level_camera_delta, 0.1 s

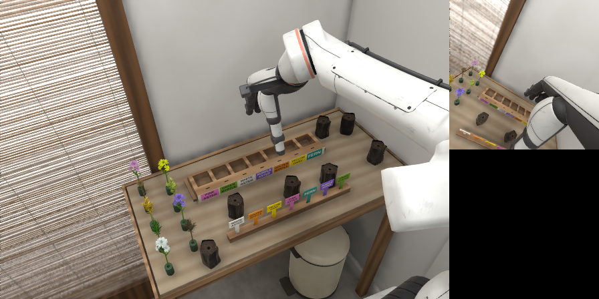R 56 558 666, 0 100 0, -33 0 95, 136, tips 21 -16 175, 30 148 177, 6 149 178, -18 150 173, -40 147 146. Base. Camera 918, -5 68 73, 100 8 0

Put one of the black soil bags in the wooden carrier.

R500514500t500500500
